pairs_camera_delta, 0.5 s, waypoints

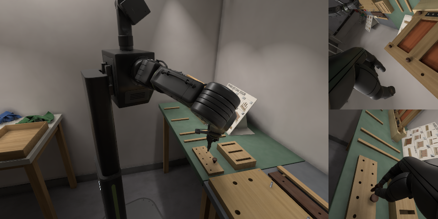R 225 184 861, 0 92 40, 20 -39 90, 1, tips 13 31 104, 13 52 105, 6 37 53, -8 35 47, -18 35 43. L 168 -273 1408, 99 -6 16, -17 -54 82, 22, tips 12 -15 104, 13 -63 105, 6 -36 62, -8 -34 55, -17 -32 50. Base. Camera 640, 0 -92 -39

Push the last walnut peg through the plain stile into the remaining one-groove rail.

R: position x=+0 y=+0 z=+0 rotation rx=+0.1 ry=+0.0 rz=+0.1 grip=-1 thumb thumb_x=+1 thumb_y=+12 thumb_z=-4 index index_x=+1 index_y=-10 index_z=-3 middle middle_x=+0 middle_y=+0 middle_z=+0 ring ring_x=+0 ring_y=-1 ring_z=+1 little little_x=+0 little_y=+0 little_z=+0 | L: position x=+0 y=+0 z=-1 grip=-1 thumb thumb_x=+1 thumb_y=+0 thumb_z=+0 index index_x=+0 index_y=+0 index_z=+0 middle middle_x=+0 middle_y=+0 middle_z=+0 ring ring_x=+0 ring_y=+0 ring_z=+0 little little_x=+0 little_y=+0 little_z=+0 | base forward=+2 left=+0 turn_left=+0.9
